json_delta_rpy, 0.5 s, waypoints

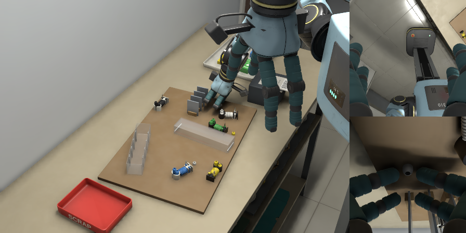R 190 -573 11, 20 -21 -96, 74 68 1, 17, tips 18 -17 108, 19 17 108, -19 16 108, -19 -17 109. L 463 197 634, 0 0 -100, 0 -100 0, 112, tips 19 66 131, 19 -66 131, -19 -66 131, -19 66 131. Base. Camera 766 705 1040, -25 -75 -61, -95 32 0

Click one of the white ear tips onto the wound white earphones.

{"right": {"position": {"x": -1.0, "y": -0.3, "z": -1.6}, "rotation": {"roll": -0.2, "pitch": 0.0, "yaw": 0.0}, "grip": 0.02, "thumb": {"thumb_x": 0.0, "thumb_y": 8.3, "thumb_z": 0.4}, "index": {"index_x": 0.0, "index_y": -7.6, "index_z": 0.3}, "middle": {"middle_x": 0.0, "middle_y": -8.4, "middle_z": 0.7}, "ring": {"ring_x": 0.0, "ring_y": 9.2, "ring_z": 0.0}}, "left": {"position": {"x": -0.1, "y": -0.2, "z": 0.1}}, "base": {"forward": 0.1, "left": -0.1, "turn_left": 0.0}}
